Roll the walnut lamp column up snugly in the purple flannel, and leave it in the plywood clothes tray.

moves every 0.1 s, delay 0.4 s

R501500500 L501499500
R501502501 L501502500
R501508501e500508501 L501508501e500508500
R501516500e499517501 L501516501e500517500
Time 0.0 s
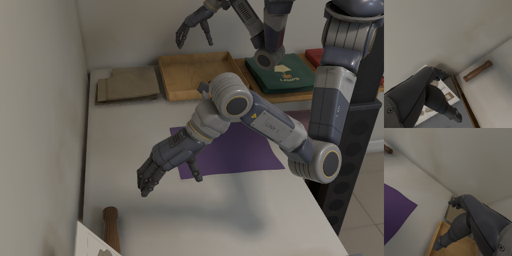C535 R506647596500600500402500482096t515488623i521606624m504606625r487607622l472604602e576656594 L492641405500600500598500518096t515512623i521394624m504394625r487393622l472396602e573641422

R501522500e500522498 L501522500e500522501
R501525500e502523493 L501524500e501523502
R501524500e502522495 L501523500e501522502
R501520500e500520500 L502520500e500520500
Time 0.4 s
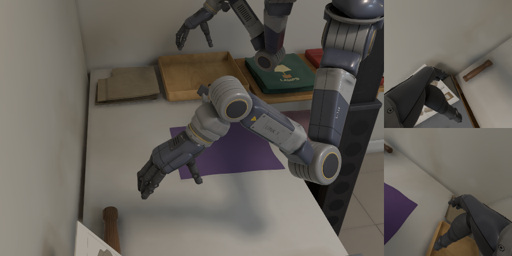C535 R506649597500600500402500482096t515488623i521606624m504606625r487607622l472604602e576657593 L492644405500600500598500518096t515512623i521394624m504394625r487393622l472396602e573643422

R501518501e499519502 L501518501e499519499
R501519501e499520501 L501518501e499519499
R501519501e500520502 L501519501e499520499
R501516500e499518507 L501516500e498518498
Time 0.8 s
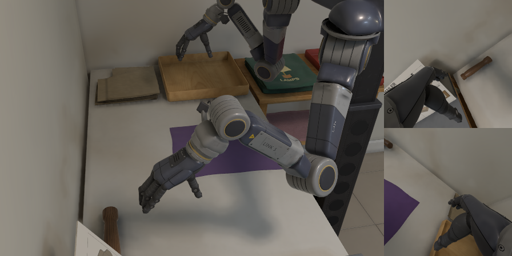C535 R506660596500600500402500482096t515488623i521606624m504606625r487607622l472604602e577667591 L492654404500600500598500518096t515512623i521394624m504394625r487393622l472396602e574652423

R501509500e497513510 L501508500e497512497
hold
hold
hold
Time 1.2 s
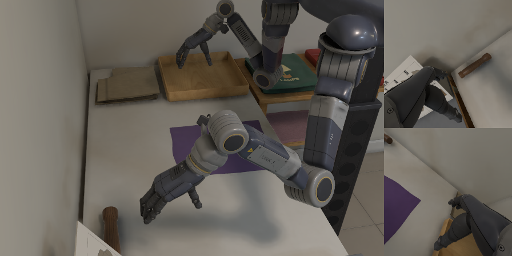C535 R506668597500600500402500482096t515488623i521606624m504606625r487607622l472604602e577675592 L492663405500600500598500518096t515512623i521394624m504394625r487393622l472396602e574661423

hold
L500501501t500499500i500501500m500501500r500501500
L496503503500500501500t500491501i500509501m500509500r500509500l500507504
L491506506500500503500t500489501i500513501m500512500r500512500l500509505
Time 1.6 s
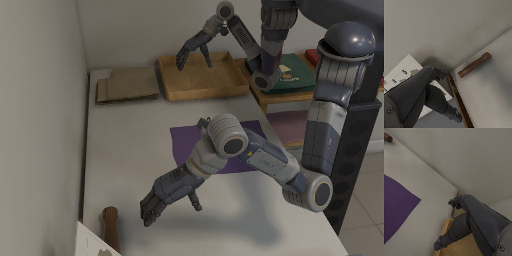C535 R506670596500600500402500482096t515488623i521606624m504606625r487607622l472604602e576679595 L492664405500600500598500518096t515512623i521394624m504394625r487393622l472396602e573664422

L482512510501500505500t500485501i500514501m500512500r500512500l501509504
L472518514501500507500t500487500i500512500m500512500r500512500l501510504
L466523517501500508500t500497500i500501500m500501500r500507500l500505502
L462525519501501509500t500487500i500506500m500504500r500507500l500507502
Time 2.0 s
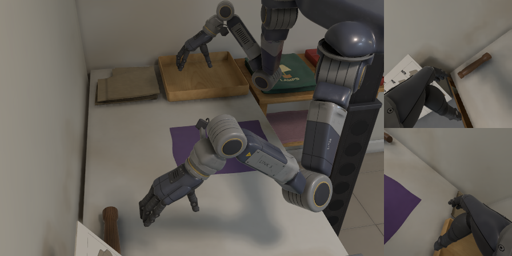C535 R506670596500600500402500482096t515488623i521606624m504606625r487607622l472604602e576679594 L490665405499600500598501518092t515507624i521400625m504399625r487399622l472399604e573664422

L461525520501501510500t500497500i500503500m500505500
L461526520501500511500t500488500i500506500m500505500l500503500
L462528520502500511500t500502500i500501500
L464529518502500510500m500502500
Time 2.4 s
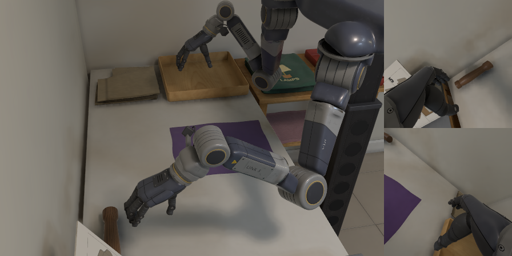C535 R506670596500600500402500482096t515488623i521606624m504606625r487607622l472604602e576679594 L477673412489599502598510518069t515495624i521411626m504409625r488412622l472409609e571668428

L469531515501500509500
L476530512501500509500
L485523508501500507500
R502499500 L492515504500500504500
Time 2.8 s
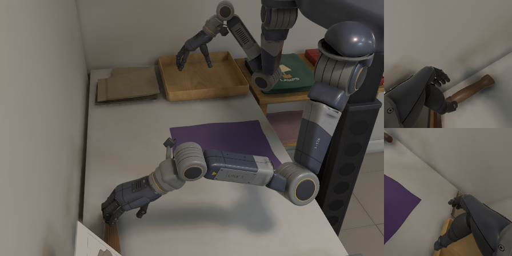C535 R506670597500600500402500482096t515488623i521606624m504606625r487607622l472604602e576679594 L460685421475597505595524518057t515487625i521417626m504414625r488415622l472414609e569671434

L497507502500500502500
hold
hold
hold
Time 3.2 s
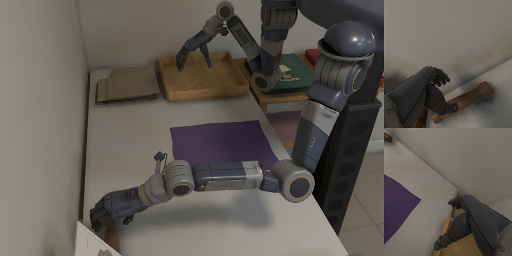C535 R506670597500600500402500482096t515488623i521606624m504606625r487607622l472604602e576679594 L450697426465593507593533518059t515490625i521416626m504416625r488415622l472413609e568672439

hold
hold
L501498500
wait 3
L501504500
L501510500
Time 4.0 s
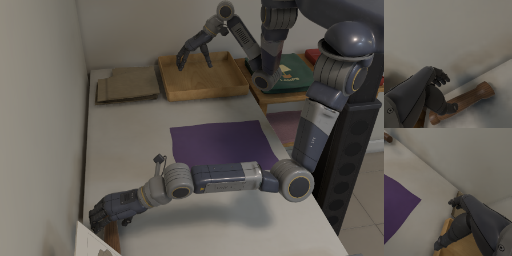C535 R506670596500600500402500482096t515488623i521606624m504606625r487607622l472604602e576679594 L450698427464593507592534518059t515490625i521416626m504416625r488415622l472413609e568672439

L501518500e502500499
L501525500
L501528500
L501527501
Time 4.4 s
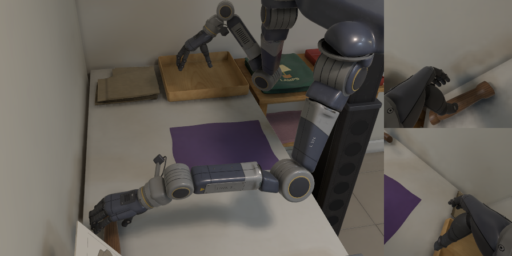C535 R506670597500600500402500482096t515488623i521606624m504606625r487607622l472604602e576679594 L450699426464593507592534518059t515490625i521416626m504416625r488415622l472413609e568672439

L501520500
L501512500
L501505500
hold
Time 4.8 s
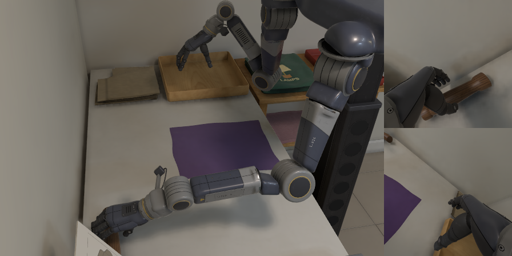C535 R506670596500600500402500482096t515488623i521606624m504606625r487607622l472604602e576679594 L449710426464593507592534518059t515490625i521416626m504416625r488415622l472413609e569673439

hold
L500500500t500497500i500503500m500504500r500504500l500505500
L499501500t500489500i500511500m500512500r500512500l500513500
L499501500t500489500i500512500m500512500r500512500l500512500
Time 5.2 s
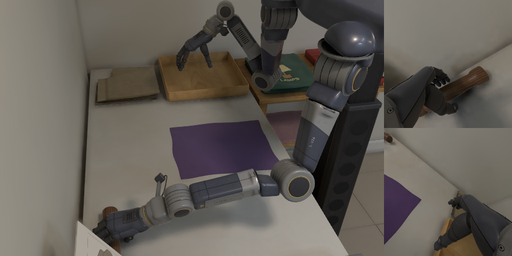C535 R506670596500600500402500482096t515488623i521606624m504606625r487607622l472604602e576679594 L449715426464593507592534518059t515490625i521416626m504416625r488415622l472413609e569673440

L499502499t500489500i500512500m500512500r500512500l500511500
L499502499t500491500m500498500r500499500l500505500
L499502500t500498499i500502499m500501499r500501500l500504500
Lt500491498i500504499m500502499r500502499l500501500
Lt501485497i500509498m500506499r500503499
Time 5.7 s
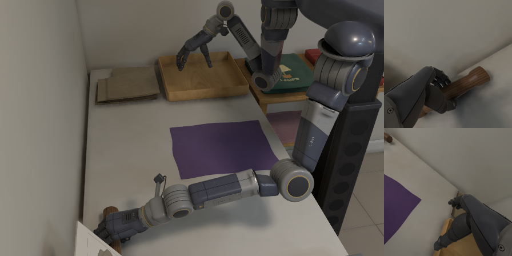C535 R506670596500600500402500482096t515488623i521606624m504606625r487607622l472604602e576679594 L449715426464593507592534518040t515481625i521427626m504426626r488425622l472426609e568673440

Lt501483496i500510498m500505499l501501500
Lt500482496i500511498m500506499
Rt500504501i500496501m500496500r500496500l500497502 L501500500
R501501500t500512501i500488501m500488500r500488500l500491505 L501494500
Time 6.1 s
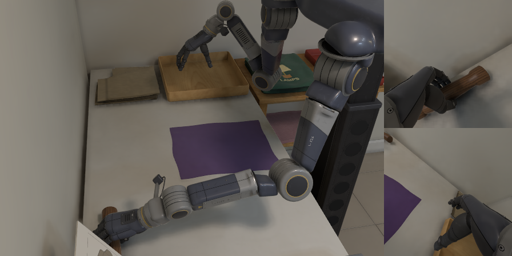C535 R506670597500600500402500482096t515488623i521606624m504606625r487607622l472604602e576679594 L448716426464593507592534518038t516481624i521428626m504427625r487427622l472429609e567672439

R502502500t500511501i500487501m500488500r500488500 L502487501l500501500
R502503499t500513500i500488500m500488500r500488500l501491504 L503473507500500500500
R503504499t500512500i500489500m500488500r500488500l501490503 L506464516500500499500
R504507498t500512500i500489500m500488500r500488500l501490502e500505482 L511463528500500497500
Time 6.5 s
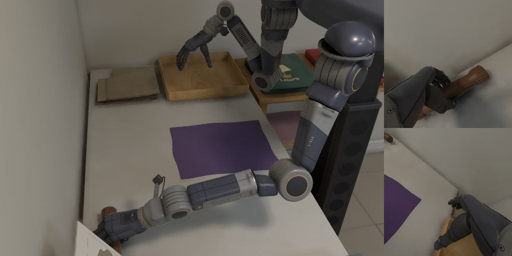C535 R506670597500600500402500482096t515490624i521603625m504604625r488604622l472603603e576679594 L448716426464593507592534518037t516480624i521428626m504428626r487427621l473429609e567672439

R504509498t500513500i500489500m500488500r500488500l500488501e500506475 L515470538501501496500
R504511497t500506500i500494500r500493500l500493500e501506472 L517483544501501496500
R505513497t500507500m500498500r500495500l500495500e503505469 L518495549501501495500
R506516496500501500500t500501500i500497500m500497500r500497500l500498500e504504466 L518501551501501495500
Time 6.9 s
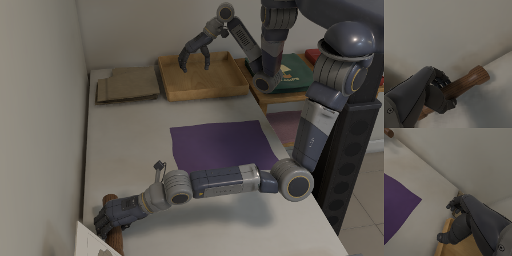C535 R506672596500600500402500482065t515507624i521586626m504587625r488587622l473589609e577680591 L450704431466594507593533518037t516480624i521429626m504428626r487427621l472429609e568673441

R506517495t500503500i500496500m500496500r500496500l500497500 L518501550501501496500
R506518495t500505499i500496499m500497499 L519502550501501496500
R506518496t501518497i500490498m500495499 L519501550501501496500
R506519496t500503500i500498500m500499500 L519501550501501495500
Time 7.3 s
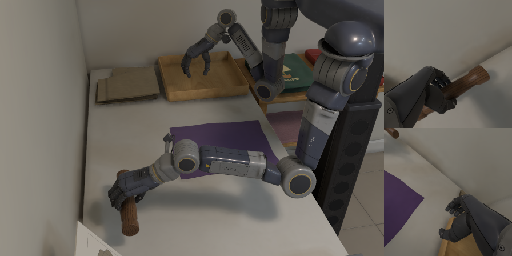C535 R508677595500600500402500482047t515517624i521578626m504579625r488578622l473580609e577682579 L458699451472596509595526517037t516480624i521429626m504428626r487427621l472429609e572677447

R507519495t500496501i500502501e509495469 L519502550501501495500
R507519495500501500500e510494472 L518502550501501496500
R507519495 L518501550501501496500
R507519496 L519502550501501496500t499483496m500506498
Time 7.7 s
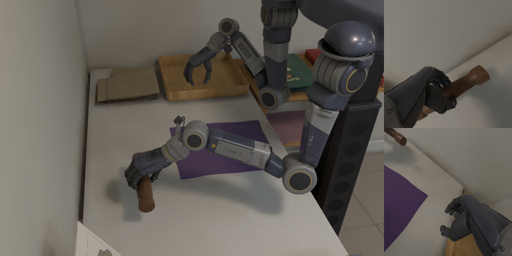C535 R510685593500600500401500483030t516527623i521570624m504574625r488575622l473577609e579682564 L467700472478597510597520517037t516480624i521429626m504428626r487427621l472429609e576679454

R506517495 L519501550501501496500e488498503
R505516495 L519501550501501495500
R505514496 L518501549501501495500
R504512497 L518502550501501496500
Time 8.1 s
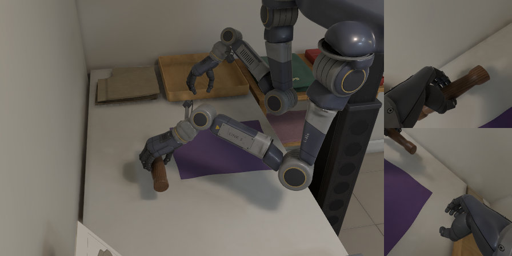C535 R512694590500600500401500484040t515520625i521574626m504574625r488575622l473577609e582680550 L476701494485598511598513516037t516480624i521429626m504428626r487427621l472429609e576680458

R504510498 L519502549501501496500
R504508498 L518501545501501496500
R503505498500501501500 L515501540501501497500
R502503499 L511500529501500497500
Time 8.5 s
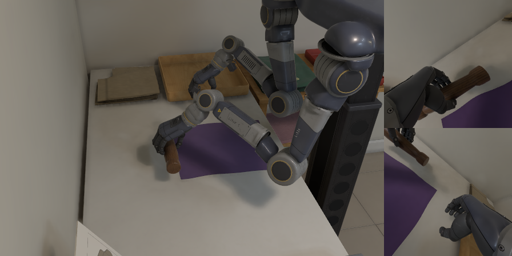C535 R514701588500600500401500484040t515519625i521574626m504574625r488575622l473577609e584677542 L484702515492599512599506515037t515481624i521429626m504428625r487427621l472429609e570679460

R501502499 L507499517
R501501499 L504499507
hold
hold
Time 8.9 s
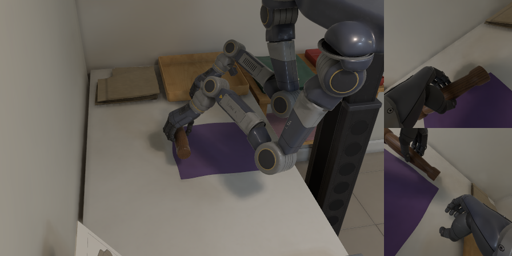C535 R515704588500600500401500484040t515519625i521574626m504574625r488575622l473577609e585675538 L492703534497599513599501514037t515481624i521429626m504428625r487427621l472429609e563676467

hold
hold
hold
R502499500
hold
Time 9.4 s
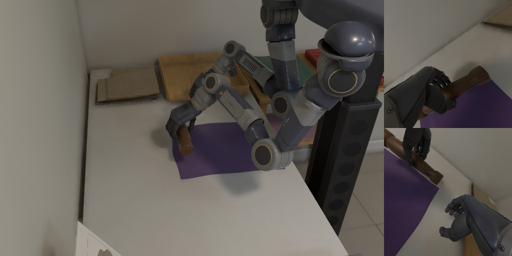C535 R515705588500600500401500484040t515519625i521574626m504574625r488575622l473577609e586674537 L493703537498599514599500514037t515481624i521429626m504428625r487427621l472429609e561675469

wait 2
B496500500
B486502500
L502498500 B472504500
B458505499
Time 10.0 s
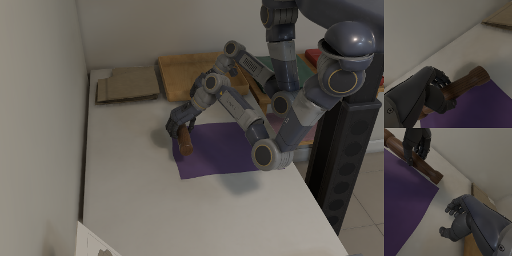C535 R515705588500600500401500484040t515519625i521574626m504574625r488575622l473577609e586674537 L493703537498599514599500514037t515481624i521429626m504428625r487427621l472429609e561675469

B448506499
B442507500
B442508500
B446507499
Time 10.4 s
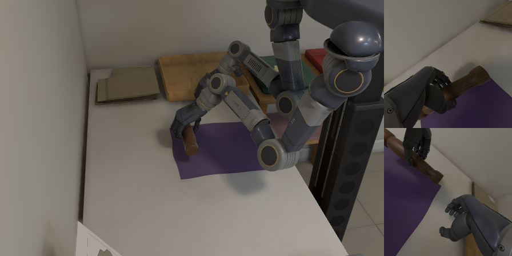C535 R523705588500600500401500484040t515519625i521574626m504574625r488575622l473577609e591674537 L500704538499599514599499514037t515481624i521429626m504428625r487427621l472429609e567675469

B455506499
B466504500
B480502500
hold
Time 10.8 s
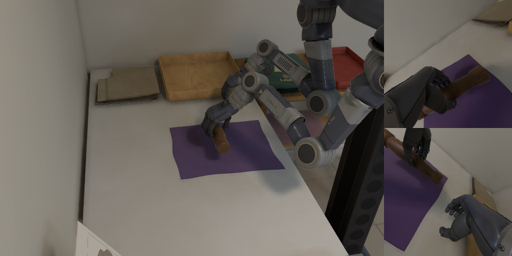C535 R550705590499600500401499485040t515519625i521574626m504574625r488575622l473577609e616674539 L527703540498599514599500514037t515481624i521429626m504428625r487427621l472429609e591675471

R497501499500500499500 Lt499482496i499510497m501506498r501501501
hold
hold
R504498500 Li499510498r500502500
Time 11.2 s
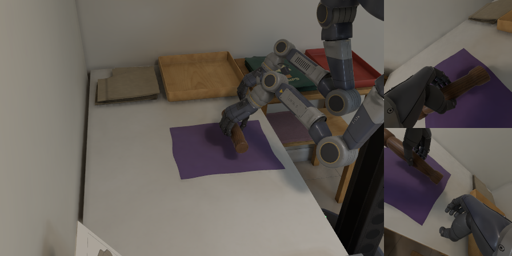C535 R563704591499600500401499485040t515519625i521574626m504574625r488575622l473577609e632674540 L541703540498599514599501514037t515481624i521429626m504428625r487427621l472429609e607675472

hold
hold
hold
Li500510498r500503499
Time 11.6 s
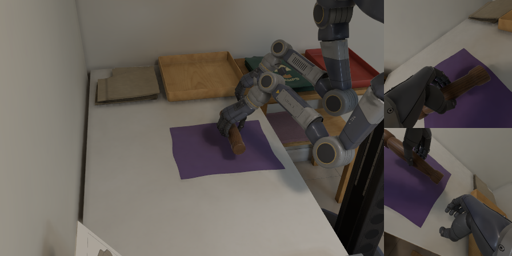C535 R561705591500600500401500485040t515519625i521574626m504574625r488575622l473577609e631675540 L538704540498599514599500514037t515481624i521429625m505428625r488427622l472429609e606675472

hold
L502500500
L502504500
L501510499
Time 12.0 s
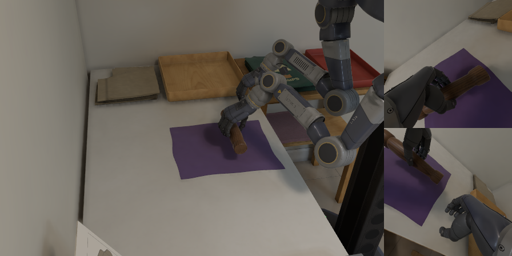C535 R562705591500600500401500485040t515519625i521574626m504574625r488575622l473577609e632674540 L539703540498599514599500514037t515481624i520429625m505428625r488427622l472429609e606675472

L500516499500499500500
L500520499
L501518499
L501514499t501482497r500502500
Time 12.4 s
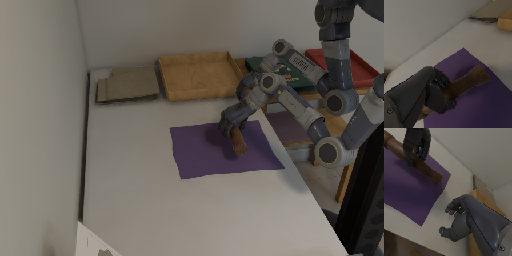C535 R562705591500600500401500485040t515519625i521574626m504574625r488575622l473577609e632675540 L539705540498599514599500514037t515481624i520429625m505428625r488427622l472429609e607675472

L501510500
L501506500
L501502500
hold
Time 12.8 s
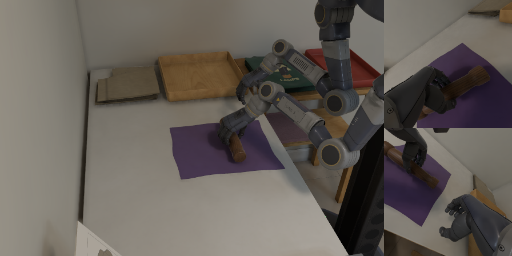C535 R562705591500600500401500485040t515519625i521574626m504574625r488575622l473577609e632675540 L539713540498599514599500514037t515481624i520429625m505428625r488427622l472429609e609676471

hold
Lt500489498i500506499m500503499r500501500
Lt500498500i500501500m500501500r500501500
Lt500501500i500499500m500499500r500499500l500499500
Lt500502500i500497500m500497500r500497500l500497500
Lt500503500i500496500m500496500r500496500l500495500
Lt500505500i500493500m500494500r500493500l500491500
Lt500503500l500492500
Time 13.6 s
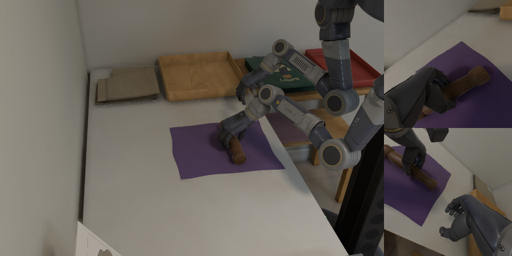C535 R562705591500600500401500485040t515519625i521574626m504574625r488575622l473577609e632674540 L539716540498599514599500514038t515481625i521429626m504428625r488427622l472429609e610677471

hold
Lr500499499
hold
Lt500499500
